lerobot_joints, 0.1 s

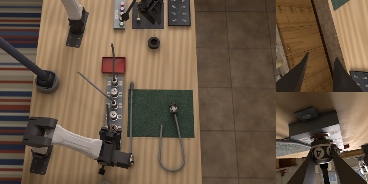R joints -1 9 118 58 41 -95, 343 -207 849, -3 75 -66, -100 -3 1, 30. L joints -6 -7 93 47 68 64, 440 238 1082, 71 -30 -64, -54 35 -77, 45. Camera 523 -541 2390, -7 34 -94, 98 19 0
{"right_j1.pos": -1.4, "right_j2.pos": 9.0, "right_j3.pos": 117.6, "right_j4.pos": 57.8, "right_j5.pos": 41.1, "right_j6.pos": -94.8, "right_grip.pos": 40, "left_j1.pos": -5.9, "left_j2.pos": -7.3, "left_j3.pos": 93.1, "left_j4.pos": 47.4, "left_j5.pos": 68.1, "left_j6.pos": 64.2, "left_grip.pos": 61}

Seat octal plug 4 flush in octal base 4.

{"right_j1.pos": -1.0, "right_j2.pos": 9.1, "right_j3.pos": 118.4, "right_j4.pos": 56.3, "right_j5.pos": 41.8, "right_j6.pos": -94.4, "right_grip.pos": 27, "left_j1.pos": -5.9, "left_j2.pos": -7.3, "left_j3.pos": 93.1, "left_j4.pos": 47.4, "left_j5.pos": 68.1, "left_j6.pos": 64.2, "left_grip.pos": 60}
